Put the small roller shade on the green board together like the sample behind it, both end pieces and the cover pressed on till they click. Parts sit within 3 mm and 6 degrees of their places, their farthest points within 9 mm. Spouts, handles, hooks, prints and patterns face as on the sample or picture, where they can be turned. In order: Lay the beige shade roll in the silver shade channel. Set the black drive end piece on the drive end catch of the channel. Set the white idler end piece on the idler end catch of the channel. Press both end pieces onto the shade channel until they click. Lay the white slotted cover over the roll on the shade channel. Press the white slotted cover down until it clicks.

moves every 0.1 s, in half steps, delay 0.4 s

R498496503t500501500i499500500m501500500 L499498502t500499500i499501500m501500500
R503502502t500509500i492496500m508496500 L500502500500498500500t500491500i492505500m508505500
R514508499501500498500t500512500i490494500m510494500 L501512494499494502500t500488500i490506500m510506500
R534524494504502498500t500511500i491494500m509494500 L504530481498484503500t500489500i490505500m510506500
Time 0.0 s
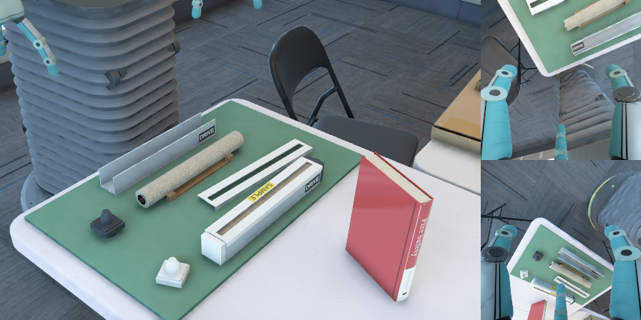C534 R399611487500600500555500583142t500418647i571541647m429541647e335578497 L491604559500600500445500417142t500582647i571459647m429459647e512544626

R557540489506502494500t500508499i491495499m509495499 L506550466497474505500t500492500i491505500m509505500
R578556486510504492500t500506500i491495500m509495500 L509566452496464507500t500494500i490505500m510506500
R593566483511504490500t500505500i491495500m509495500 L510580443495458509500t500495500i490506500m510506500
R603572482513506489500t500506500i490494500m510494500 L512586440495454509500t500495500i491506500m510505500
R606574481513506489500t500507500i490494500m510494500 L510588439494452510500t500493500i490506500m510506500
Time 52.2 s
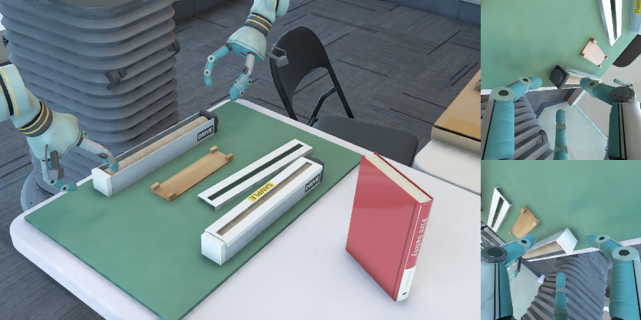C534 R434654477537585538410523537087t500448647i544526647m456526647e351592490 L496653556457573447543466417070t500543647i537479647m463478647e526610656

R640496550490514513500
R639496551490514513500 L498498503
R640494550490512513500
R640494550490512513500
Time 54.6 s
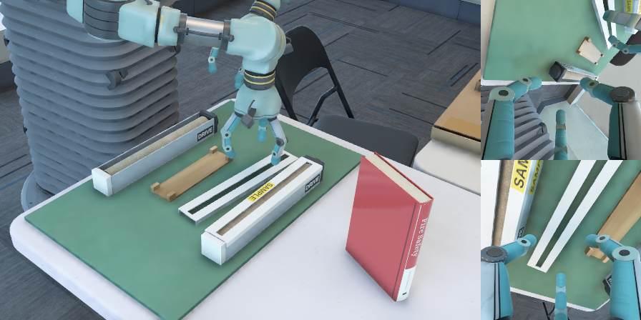C534 R512662503500600500428500570087t500448647i545526647m455526647e442592510 L498648558457573447543466417070t500543647i537479647m463478647e527606660

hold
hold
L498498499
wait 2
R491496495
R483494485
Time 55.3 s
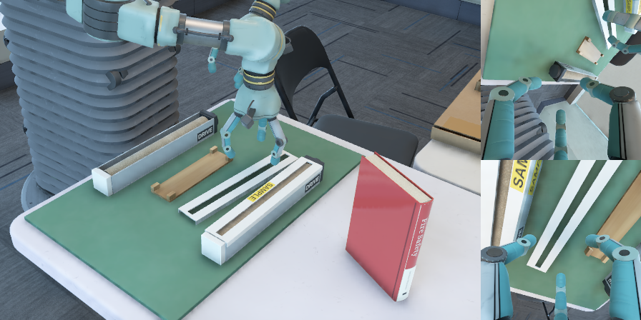C534 R511662503500600500428500570087t500448647i545526647m455526647e441592510 L498648558457573447543466417070t500543647i537479647m463478647e527606659

R470492468
R458492452
R454498448
R457508451
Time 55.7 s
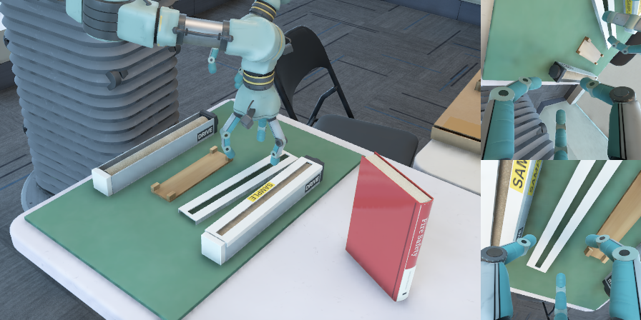C534 R511662503500600500428500570087t500448647i545526647m455526647e441592510 L498648558457573447543466417070t500543647i537479647m463478647e527606659

R468524467
R481540482
R490550494
R497552498
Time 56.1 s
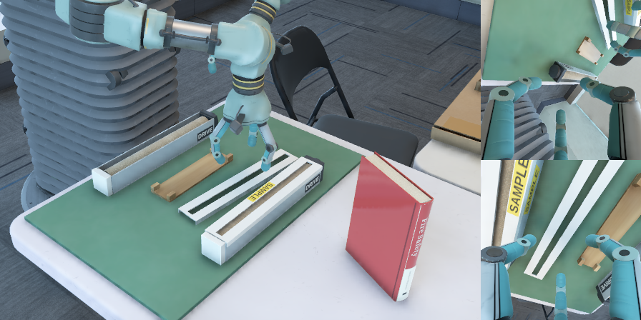C534 R506662497500600500429500570087t500448647i545526647m455526647e436592505 L498648558456573447543466417070t500543647i537479647m463478647e527606659

R497544501
R499530502
R498516503
R498506503
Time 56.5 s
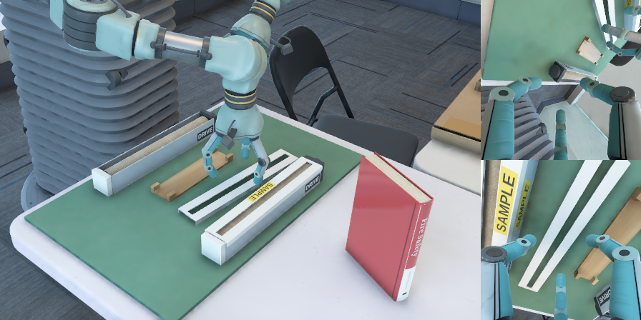C534 R503667493500600500428500570087t500448647i545526647m455526647e434595504 L498648558457573447543466417070t500543647i537479647m463478647e527606659

hold
hold
Rt500508500i493496500m507496500
Rt500512500i489494500m510494500
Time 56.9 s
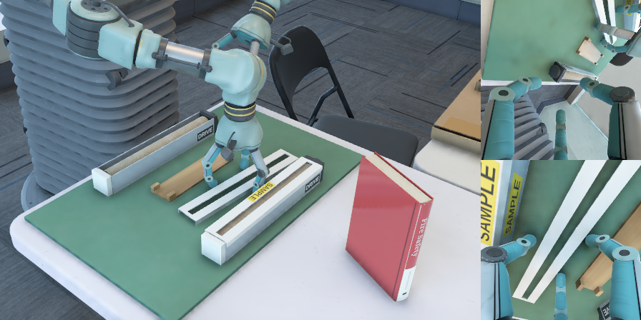C534 R503674492500600500428500570087t500448647i545526647m455526647e434599505 L498648558457573447543466417070t500543647i537479647m463478647e527606659

Rt500512500m510494500
Rt500501500i498499500m502499500
Rt500504499i495497499m506497499
Rt500508498i490494498m511494498
Rt500511497i488492497m513492497
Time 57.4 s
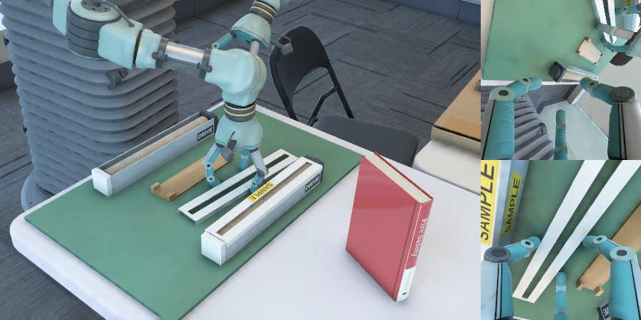C534 R503673493500600500428500570074t500456647i539523647m460523647e434599505 L498648558457573447543466417070t500543647i537479647m463478647e527606659

Rt500510498m510493498
Rt500513498i490491498m510491498
Ri493491499m509491498
Rt500512498m508491498
hold
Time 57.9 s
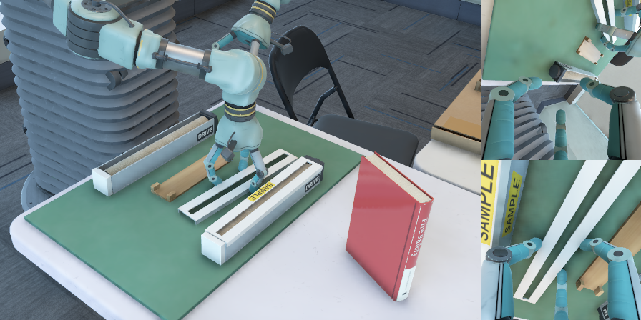C534 R503674493500600500428500570065t500458646i533521646m466522646e434599505 L498648558457573447543466417070t500543647i537479647m463478647e527606659

Ri495491498m506491498
hold
Ri496490498m505490498
R497490501
R497478501
R497454501i497490498m504490498
R496434502
R489424507
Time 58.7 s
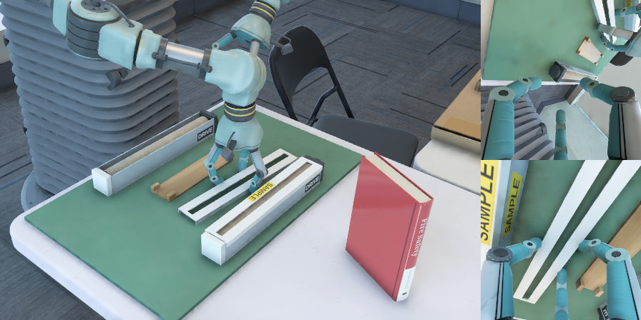C534 R503674493500600500428500570063t500458647i531521646m467521646e434599505 L498648558457573447543466417070t500543647i537479647m463478647e527606659

R476428514
R453444525500498500500i498490498m503490498
R431460538500496500500
R409478549
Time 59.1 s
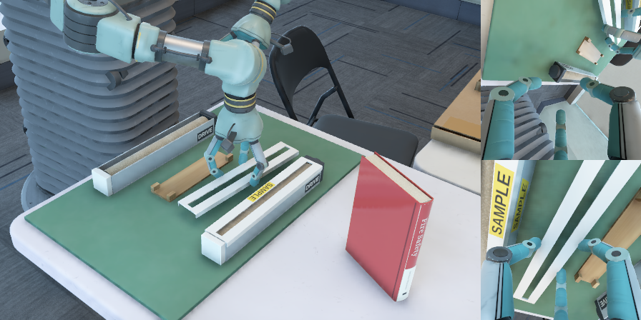C534 R502667492500600500428500570063t500457647i532520646m467520646e433596504 L498648558456573447543466417070t500543647i537479647m463478647e527606659

R398488556502494501500
R391494559
R389496562502494501500
R389498562502494501500
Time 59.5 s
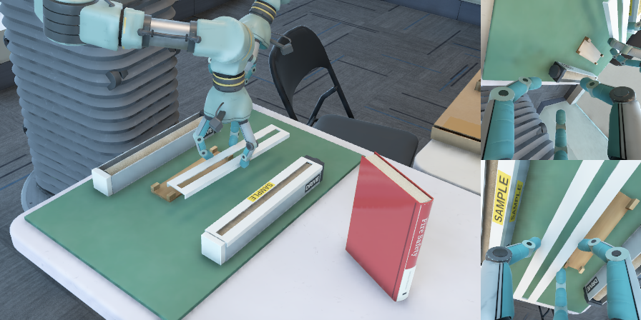C534 R496659496500600500428501569064t500457647i533519646m467519646e427590498 L498648558456573447543466417070t500543647i537479647m463478647e527606659

R389498562500494500500
R390498561500494500500
R394498558500494500500
R418506545
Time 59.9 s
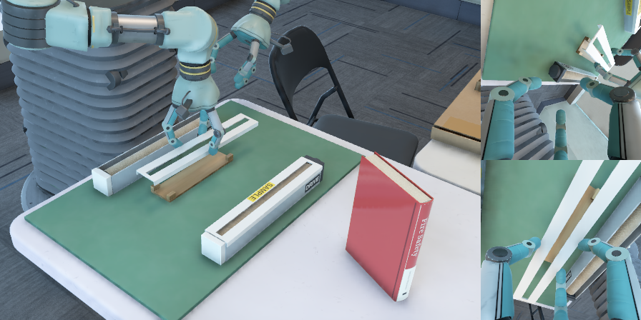C534 R479658505500600500426501567064t500456647i533519646m467519646e412589491 L498648558457573447543466417070t500543647i537479647m463478647e527606659

R445512530
R472514516501498503500
R489508507
hold
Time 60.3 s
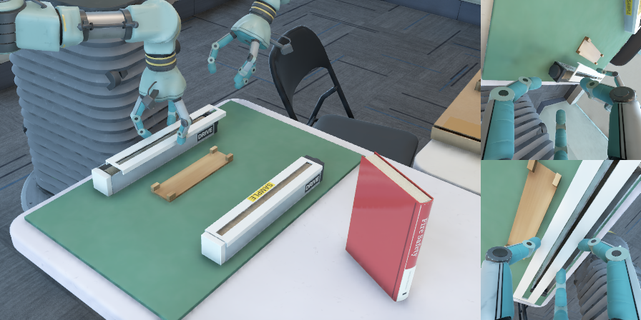C534 R464659513501600500424501565064t500456647i533519646m467519646e399589487 L498648558457573447543466417070t500543647i537479647m463478647e527606659

hold
L498496503
hold
hold
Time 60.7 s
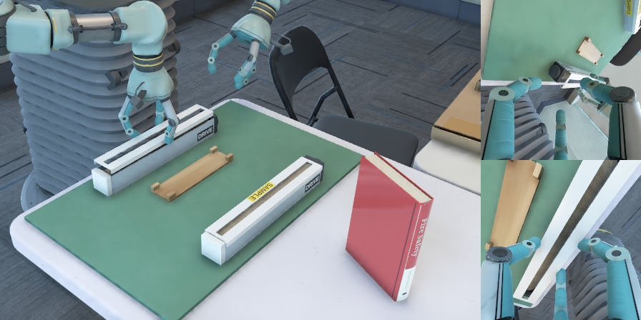C534 R457661516500600500423500564064t500456647i533519646m467519646e394591486 L498648558457573447543466417070t500543647i537479647m463478647e527606659

hold
R502496501
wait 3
R501500503499502497500
R501504503498502496500
R501510503
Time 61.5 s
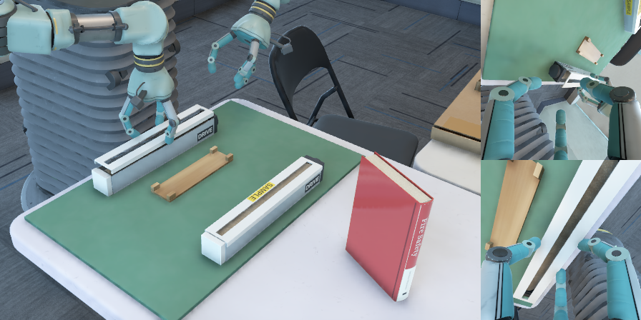C534 R457661516500600500423500564064t500456647i533519646m467519646e395591487 L498648558457573447543466417070t500543647i537479647m463478647e527606659

R499512502
R499514502498500499500
R499512502
R499510502
R499506502
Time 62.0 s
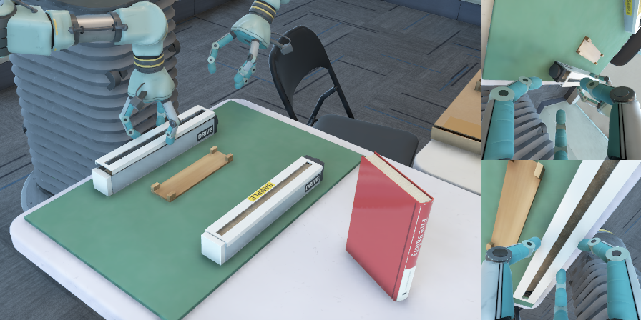C534 R458661516501600499423501564064t500456647i533519646m467519646e395591487 L498648558457573447543466417070t500543647i537479647m463478647e527606659

hold
hold
hold
Rt500511498i497495500m503495500
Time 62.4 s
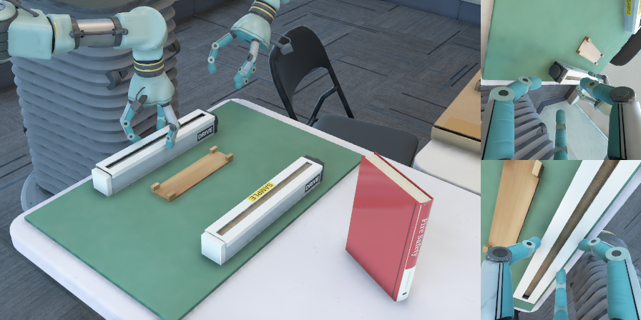C534 R458664516501600499423502564064t500456647i533519646m467519646e395593487 L498648558457573447543466417070t500543647i537479647m463478647e527606659

Rt500504500i499498500m501498500
Rt500499500i501500500m499500500
Rt500498500i502500500m498500500
Rt500497500i503501500m497501500
Rt500496500i504502500m496502500
Rt500495500i508504500m492504500
Rt500499499m494503500
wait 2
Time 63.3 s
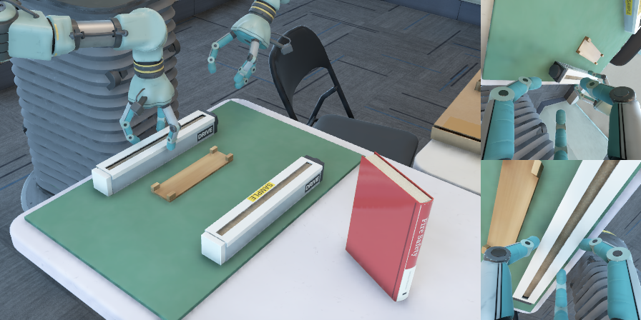C534 R458665516502600499423502564068t500454647i534520646m465521646e395593487 L498648558457573447543466417070t500543647i537479647m463478647e527606659

R499496502
R500490500
R502482501
R503476499
R503474499
R503480499
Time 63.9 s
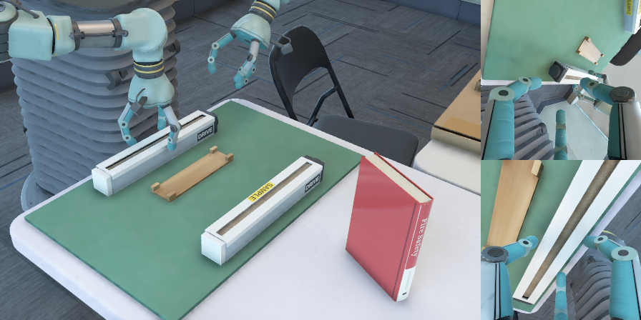C534 R458665516502600499423502564080t500452646i542524646m459524646e395593487 L498648558457573447543466417070t500543647i537479647m463478647e527606659

R500486500
hold
hold
hold
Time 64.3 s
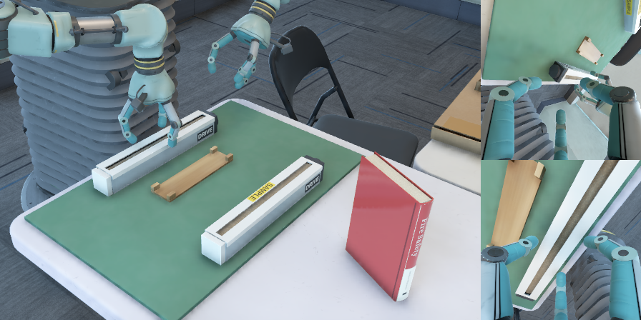C534 R458662516502600499423502564080t500452646i542524646m459524646e395591487 L498648558457573447543466417070t500543647i537479647m463478647e527606659

hold
R501498498502500501500t500509500i493496500m507496500
R504500498502500504500t500512500i489494500m510494500
R505500496t500512500m510494500
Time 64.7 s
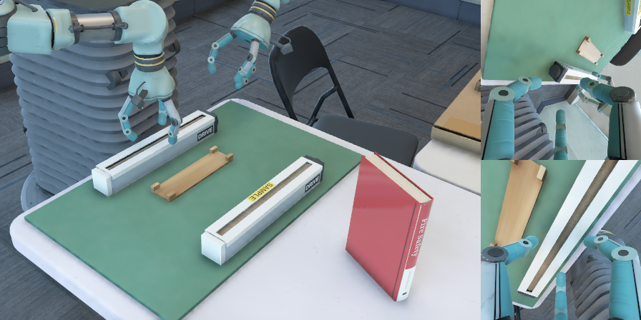C534 R458661516502600499423502564080t500452646i542524646m459524646e395591487 L498648558457573447543466417070t500543647i537479647m463478647e527606659

Rt500511500i490494500m510494500
R500498500t500511500i490494500m510494500
Rt500511500i490494500m510494500
Rt500511500i490494500m510494500
Rt500511500i490494500m510494500
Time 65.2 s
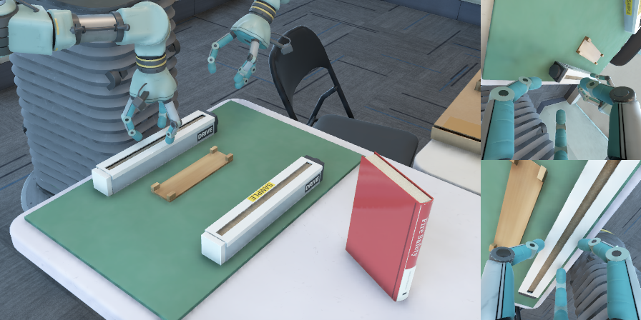C534 R459661515500600500423500564060t500462646i533519646m467519646e395591487 L498648558457573447543466417070t500543647i537479647m463478647e527606659

Rt500505500i496497500m504497500
R500500500t500505500i496498500m504498500
R500502500t500505500i496498500m504498500
R503508499m504498500
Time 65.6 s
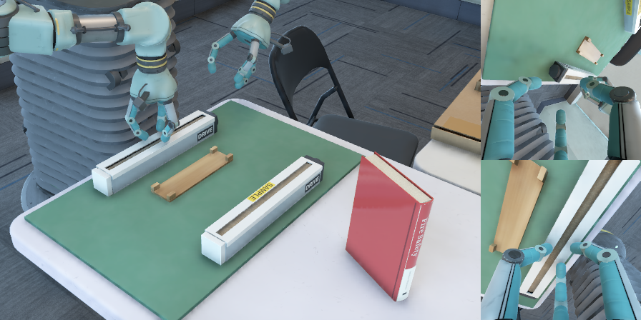C534 R459661515500600500423500564030t500478646i521512646m480512646e396591487 L498648558457573447543466417070t500543647i537479647m463478647e527606659

R502512501500498500500t500505500i496498500m504497500
R502514501t500505500i496498500m504497500
R500518500t500505500i496498500m504497500
R500524500t500505500i496497500m504497500
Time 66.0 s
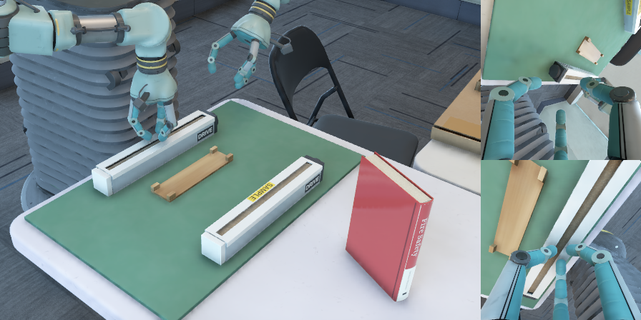C534 R459661515500600500423500564019t500484646i516509647m485509647e396591487 L498648558457573447543466417070t500543647i537479647m463478647e527606659

R498530499t500505500i496497500m504497500
R497532501502500501500t500505500i496497500m504497500
R496534502i497497500m503497500
R494534503i497496500m503496500
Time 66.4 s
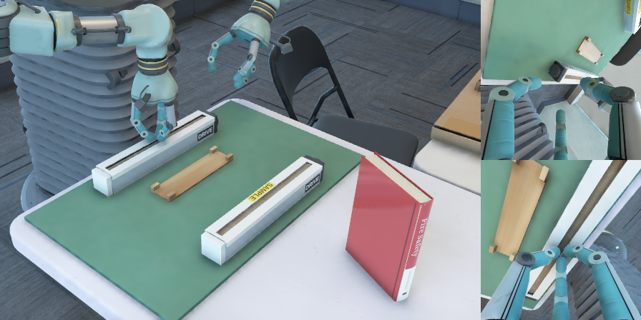C534 R460662515500600500423500564009t500490647i512507647m489507646e396591487 L497648558457573447543466417070t500543647i537479647m463478647e527606659

Ri497496500
Ri496496500m504495500
Ri496496500
Rt500509495i490493493m510492493
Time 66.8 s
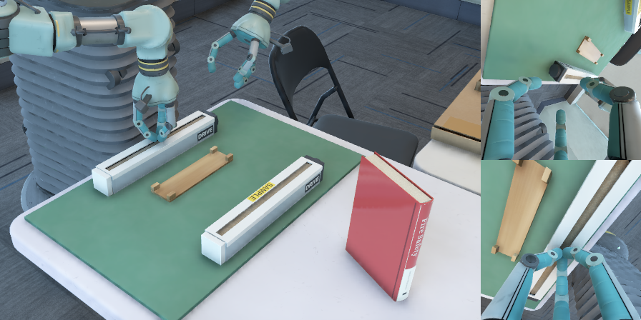C534 R460662514501600499423501564001t500495647i508507647m493507647e396592487 L497648558457573447543465417070t500543647i537479647m463478647e527606659

Rt500521487i477486482m523485482
R496532500t500522486i475486480m524485480
R495524497t500505494i491495492m509494492
R495514497t500479500i515509501m484508501
R495498497t500467501i529517502m471515502
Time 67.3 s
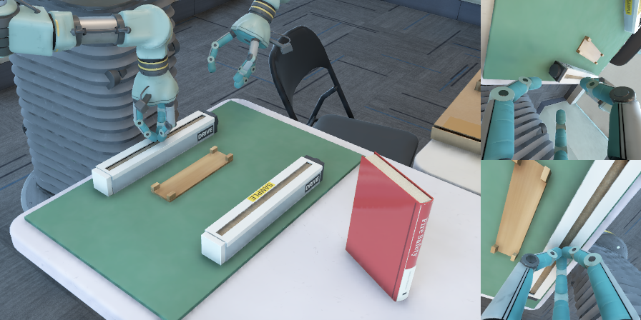C534 R460662515501600500423501564000t500494647i508505647m494505647e396592487 L497648558457573447543465417070t500543647i537479647m463478647e527606659

R495478497t500469503i529517504m467518504
R494458494t500467504i529517504m467519503
R488446493t500479501i518511501m477513500
R480434483t500494500i505503500m496502500
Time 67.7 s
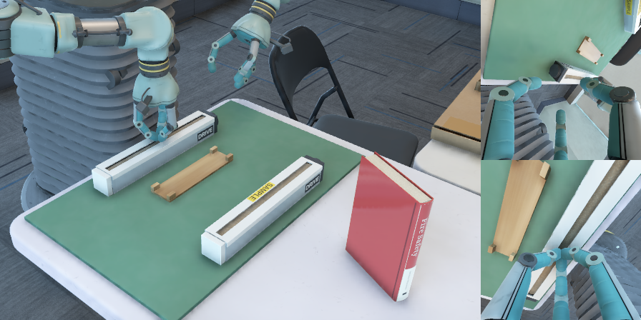C534 R460663515500600501423500564000t500493644i507504642m494504642e396592487 L498648558457573447543466417070t500543647i537479647m463478647e527606659

R471434471t500502500i498499500m505497500
R464434458t500505500i495497500m508495501
R458436452
R457438451
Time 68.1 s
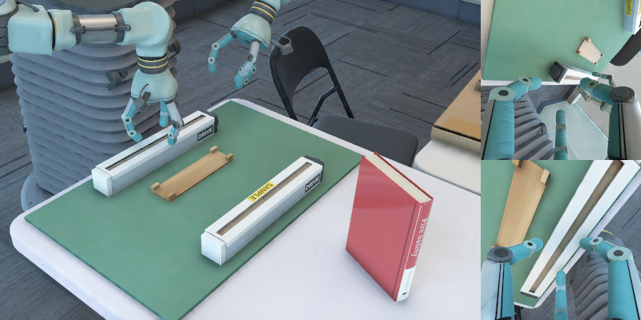C534 R459659514500600500423500564075t500456646i538522646m459524646e395590486 L498648558456573447543466417070t500543647i537479647m463478647e527606659

R459444455
R467456465
R477468475
hold
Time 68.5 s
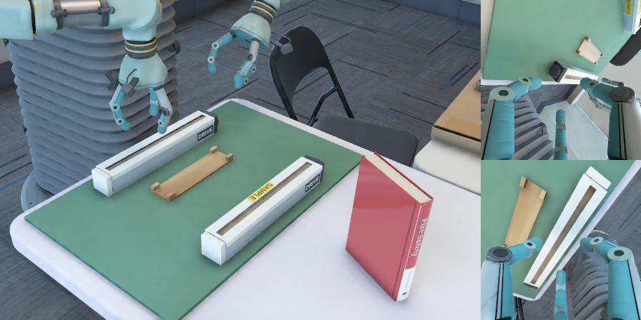C534 R454649508500600500423500564068t500458647i536521646m463521647e388584485 L498648558457573447543466417070t500543647i537479647m463478647e527606659

hold
hold
hold
hold
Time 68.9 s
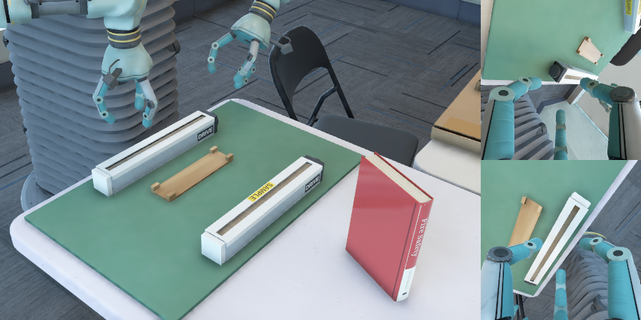C534 R449642502500600500423500564066t500459647i536521646m464520647e380580485 L497648558457573447543466417070t500543647i537479647m463478647e527606659

hold
hold
hold
hold
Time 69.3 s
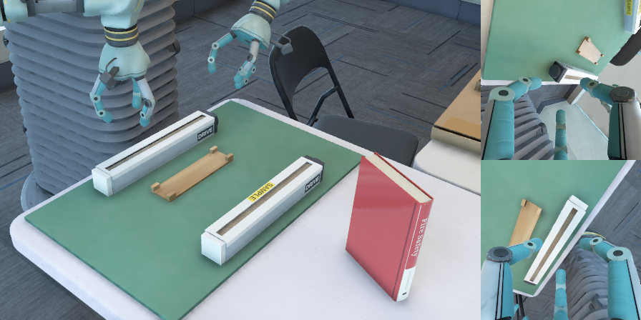C534 R448641501500600500423500564066t500459647i536521646m464520647e380580485 L498648558457573447543466417070t500543647i537479647m463478647e527606659

hold
hold
hold
hold
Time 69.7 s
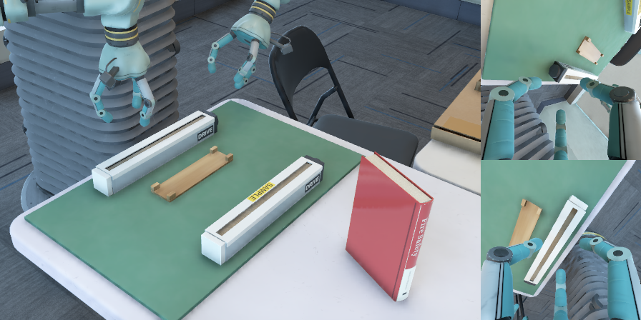C534 R448641501500600500423500564066t500459647i536521646m464520647e380580485 L498648558457573447543466417070t500543647i537479647m463478647e527606659

hold
hold
hold
hold
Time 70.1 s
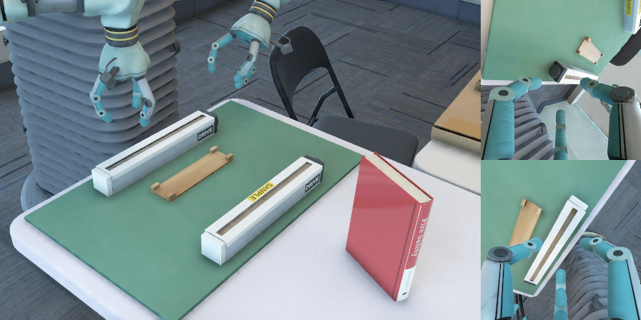C534 R448641501500600500423500564066t500459647i536521646m464520647e380580485 L498648558457573447543466417070t500543647i537479647m463478647e527606659

done
